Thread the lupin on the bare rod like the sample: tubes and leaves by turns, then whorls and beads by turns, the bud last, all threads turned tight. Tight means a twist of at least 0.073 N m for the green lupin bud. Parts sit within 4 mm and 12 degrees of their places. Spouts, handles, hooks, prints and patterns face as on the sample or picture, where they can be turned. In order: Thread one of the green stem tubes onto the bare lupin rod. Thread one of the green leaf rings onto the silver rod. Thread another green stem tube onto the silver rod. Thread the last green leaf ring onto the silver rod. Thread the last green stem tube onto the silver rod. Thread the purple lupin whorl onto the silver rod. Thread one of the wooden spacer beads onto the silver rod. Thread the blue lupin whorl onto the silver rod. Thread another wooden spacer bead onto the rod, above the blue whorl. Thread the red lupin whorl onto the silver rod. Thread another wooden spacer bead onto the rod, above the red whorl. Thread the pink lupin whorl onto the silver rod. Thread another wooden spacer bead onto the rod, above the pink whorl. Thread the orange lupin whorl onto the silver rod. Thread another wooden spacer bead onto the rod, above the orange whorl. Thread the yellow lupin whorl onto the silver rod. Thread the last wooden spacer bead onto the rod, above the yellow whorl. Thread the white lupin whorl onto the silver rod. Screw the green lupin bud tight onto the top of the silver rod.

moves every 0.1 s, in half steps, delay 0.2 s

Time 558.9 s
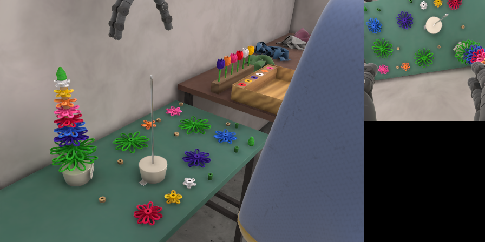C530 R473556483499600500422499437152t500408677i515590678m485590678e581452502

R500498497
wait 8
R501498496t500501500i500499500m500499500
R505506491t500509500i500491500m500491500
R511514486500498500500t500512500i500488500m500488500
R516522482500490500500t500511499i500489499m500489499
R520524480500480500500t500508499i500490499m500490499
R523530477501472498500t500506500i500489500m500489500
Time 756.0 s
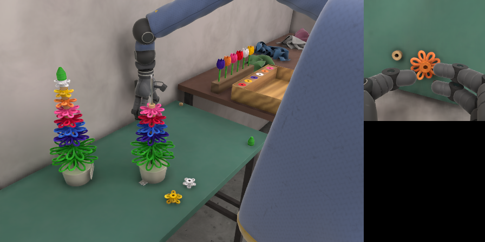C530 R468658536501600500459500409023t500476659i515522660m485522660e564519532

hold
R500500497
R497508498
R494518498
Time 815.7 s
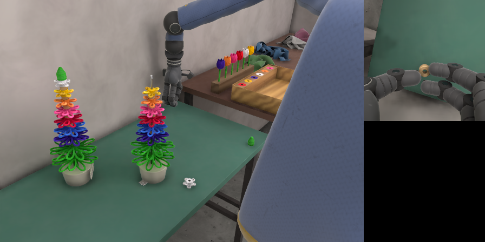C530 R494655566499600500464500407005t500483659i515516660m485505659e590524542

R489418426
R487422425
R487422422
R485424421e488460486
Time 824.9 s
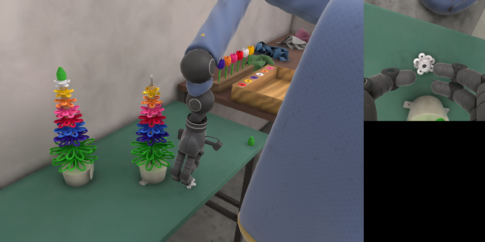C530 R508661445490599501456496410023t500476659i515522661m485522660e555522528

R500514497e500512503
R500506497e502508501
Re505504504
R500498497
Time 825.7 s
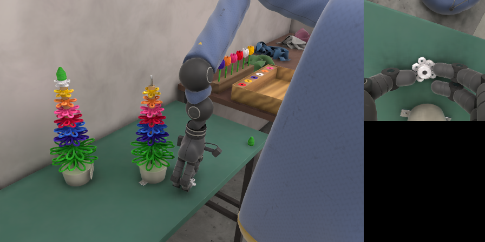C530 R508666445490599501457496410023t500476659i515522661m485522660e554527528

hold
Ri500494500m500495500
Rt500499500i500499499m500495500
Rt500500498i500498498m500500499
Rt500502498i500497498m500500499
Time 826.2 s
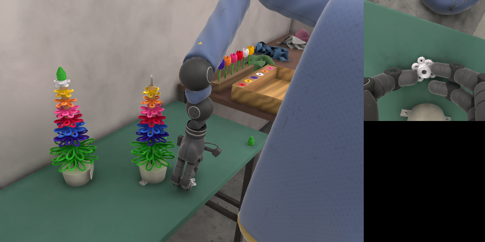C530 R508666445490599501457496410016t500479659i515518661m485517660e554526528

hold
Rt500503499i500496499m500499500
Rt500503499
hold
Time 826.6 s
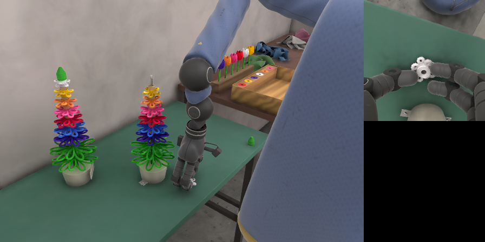C530 R508666445490599501457496410015t500479658i515518660m485516659e554526528

Ri500497499
Rt500502499
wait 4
R500486497
R500470497
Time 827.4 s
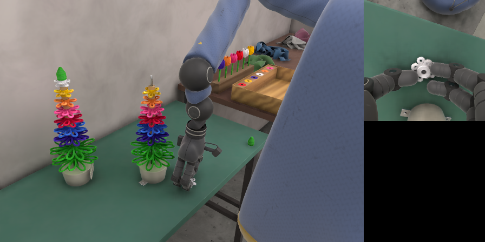C530 R508666445490599501457496410014t500479658i515517661m485515659e554526528

R498446499500498500500
R498424499500494500500e527436501
R498404499500492500500e534416496
R498394499500490500500e540412493
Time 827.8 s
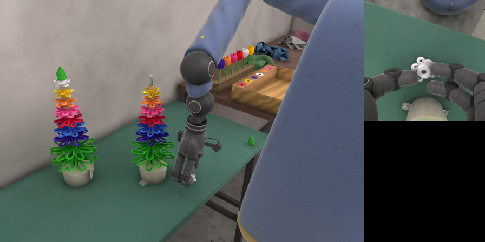C530 R508660445490599501458496409014t500479658i515517661m485515659e556521528

R497390498500488500500e546414495
R494390498498488499500t500503499e550414491
R494390498500488497500i500496499m500499500e551420489
R494390498500490497500e554426489
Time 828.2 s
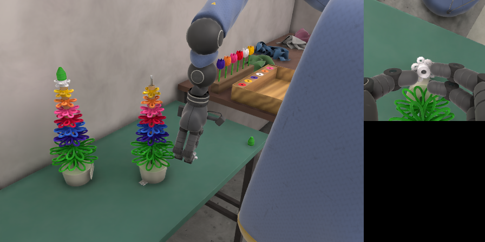C530 R507638445489599500465496406014t500479658i515517661m485515659e563502527

R491390498500490500500t500503499i500495498e555428487
R486390499500488500500e554430486
R480392500498488499500t500504499m500499500e549436482
R473394502498490499500e544442479
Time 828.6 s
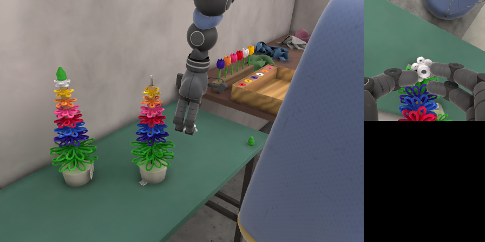C530 R506614445489599499473496404014t500480659i515517661m485515659e574484523

R462398506500492500500
R450404512501494498500
R440412519
R433422524e500470477
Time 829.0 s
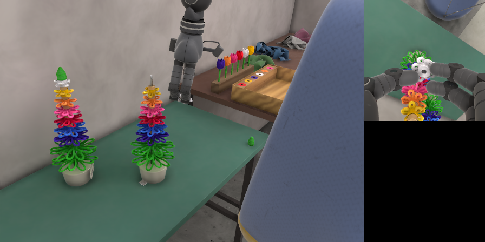C530 R501591446489599498481496402012t500480659i515517661m485514659e583470518

R430442529e489478479
R432462529t500503498e479488484
R447480520e479496491
R467492510e485502496
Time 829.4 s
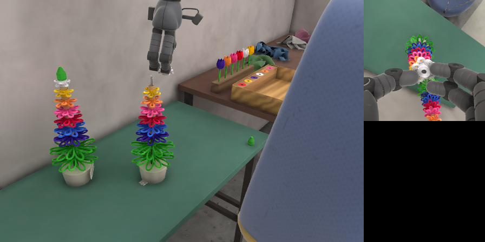C530 R487574451490600498482496402012t500480659i515517661m485514659e583463513

R485498503e494504501
Rt500502499i500496499m500501501e500504503
hold
Rm500501500
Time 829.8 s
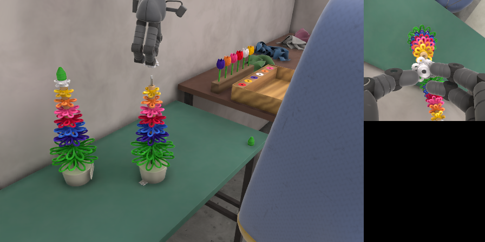C530 R479572455490600498482496402012t500480659i515517661m485514659e579462511

R500498497
hold
R498504496
R498514493
R498520493
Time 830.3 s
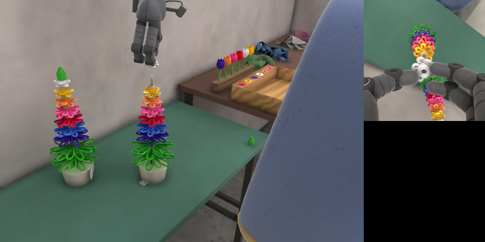C530 R479572455490599498482496402013t500480659i515517661m485515659e579462511

R499520494
R500516497
R500512497
R501510496
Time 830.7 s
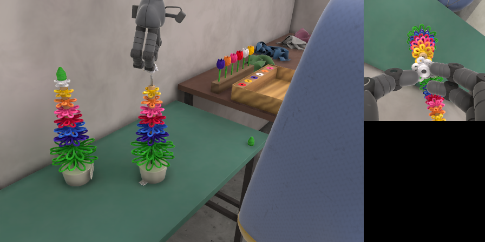C530 R478576454490599498482496402013t500480659i515517661m485515659e577464511

R501510496
R500506497
R500502497
hold
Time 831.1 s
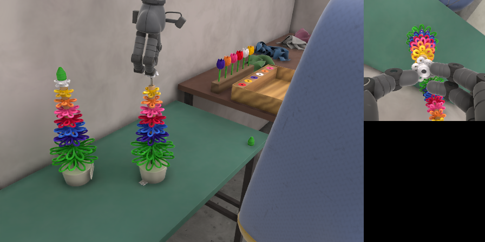C530 R478579454490599498482496402013t500480659i515517661m485515659e576466512

hold
R500510497500504500500
R500520500500508500500e495512509
R500526500500510500500e495514509
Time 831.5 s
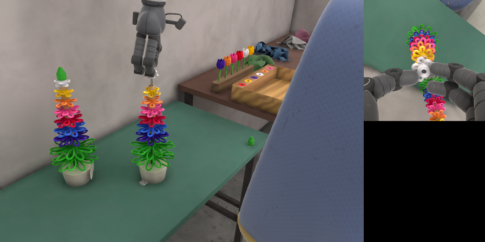C530 R478579454490599498482496402013t500480659i515517661m485515659e576466513

R501522498500508500500e494514508
R500514497500504500500i500496498m500499500
hold
Rt500502499
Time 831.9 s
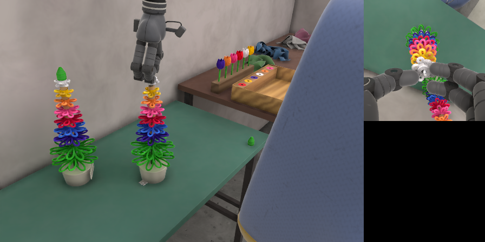C530 R479585455490599499476496403012t500481659i515517661m485515659e574469514

hold
hold
hold
R498498499
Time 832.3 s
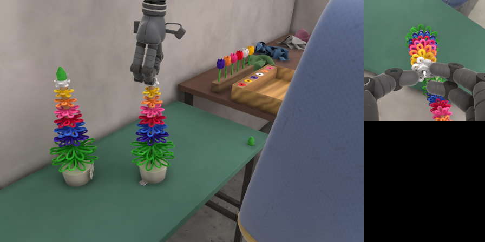C530 R479585455490599499475496403012t500481659i515517661m485514659e574469514

hold
hold
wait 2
Rt500503499i500495498
Rm500499500
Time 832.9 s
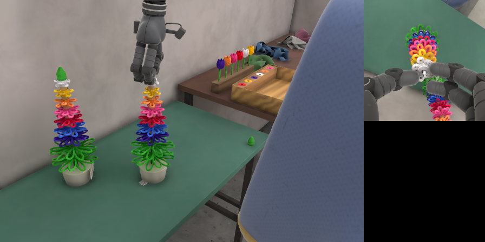C530 R479585455490599498475496403012t500481659i515517661m485514659e574469514

hold
Rt500503498i500494497
hold
hold
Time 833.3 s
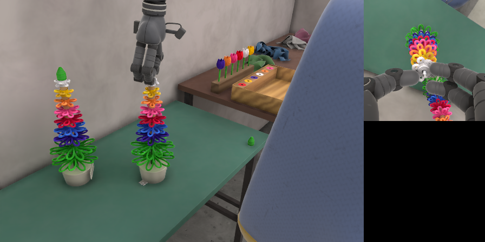C530 R479585455490599498475496403011t500481659i515517661m485513659e574469514

hold
hold
hold
hold
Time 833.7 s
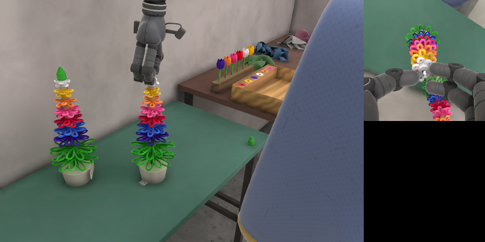C530 R479585455490599498475496403011t500481659i515517661m485513659e574469514

Rt500502500i500497499
Rt500501500i500499500
Rt500498500i500501500m500502500
Rt500497500i500503500m500503500
Rt500495500i500504500m500505500
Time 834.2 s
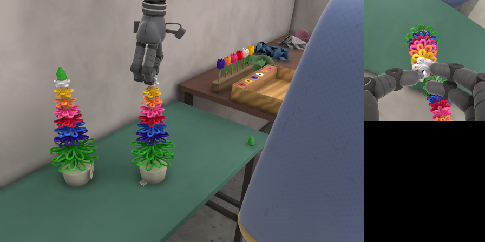C530 R479585455490599498475496403011t500481659i515517662m485513659e574469514

Rt500494500i500507499m500508500
Rt500496500i500505499m500507501
Ri500502499m500505501
hold
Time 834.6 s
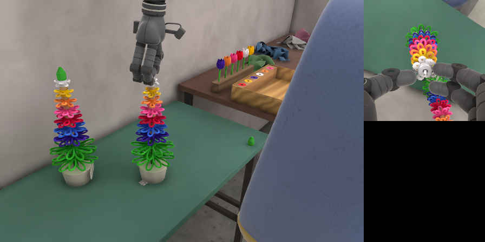C530 R478585455490599498475496403023t500475659i515523661m485519659e574469514

hold
Rt500501500m500501500
hold
R500496497
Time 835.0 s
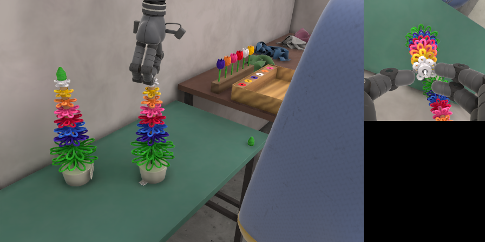C530 R478585455490599498475496403026t500474659i515524660m485523660e574469514

R500492497
R500488497
R498484496
R498486496
R500492497
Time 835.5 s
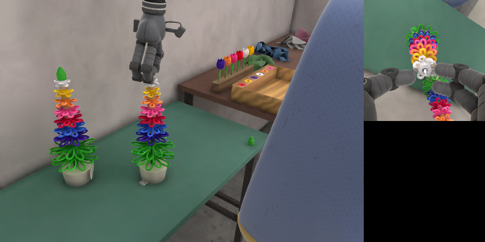C530 R478584455490599498475496403026t500475659i515524660m485523660e574468514

hold
hold
hold
R510494493t500498500i500502500m500502500
R526490490
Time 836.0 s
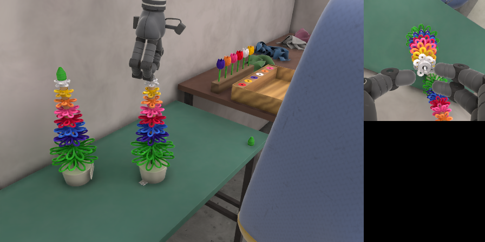C530 R478582455490599498475496403026t500475659i515524660m485523660e575468513

R551486489500498500500m500502500
R573490491500492500500e559494518
R588510504501482498500e570504527
R593532521501472496500e573520536
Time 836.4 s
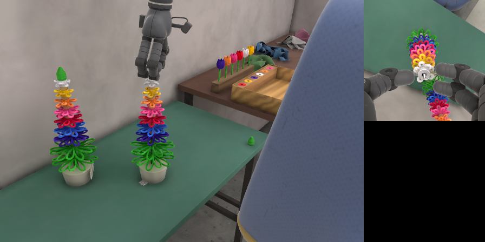C530 R484581454490599499476496403029t500474659i515526661m485525660e580467515

R588548533499468494500e571534542
R582556538501468496500e568538542
R579562541501468496500e565542540
R575562543501468496500e564546539
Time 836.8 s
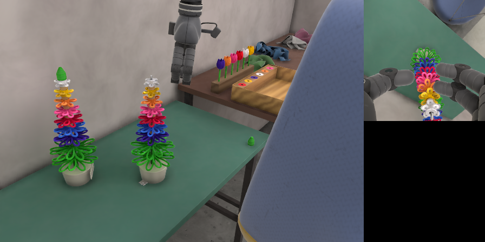C530 R504587458491600497494497400029t500473659i515526661m485526660e595470522

R573564543502466497500e560550536
R571566545502466497500e561550532
R569568545502468497500e560552531
R569568545502468497500e559554528
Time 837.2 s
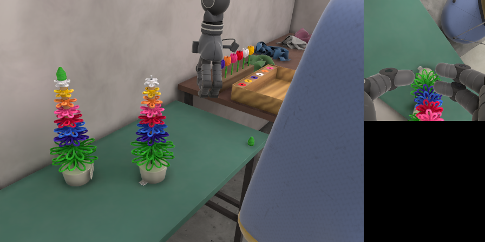C530 R521601468494600496519497402029t500473659i515526661m485526660e609479530

R567570544502468497500e559556525
R567570544504468498500e559560522
R567570544504468498500e563558520
R565572543504468498500e562558518
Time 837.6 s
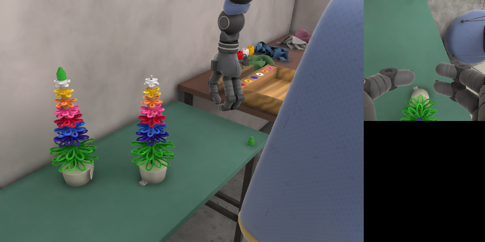C530 R536617479497600496543498410030t500473659i515526661m485526660e622491536

R565572543504466498500e562560515
R565572540504466498500e564560512
R565574540504468498500e568562510
R566572538504468498500e569562505
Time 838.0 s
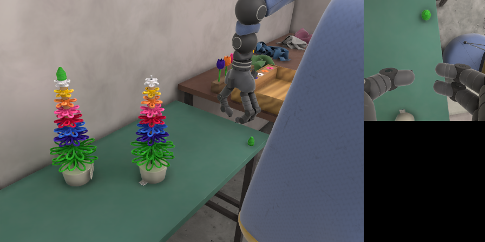C530 R550634490499600498564499423030t500473659i515526661m485526660e635503540

R559566535503470500500
R548556532502476501500e580576498
R536540525503484500500e562566498
R525524514501490498500
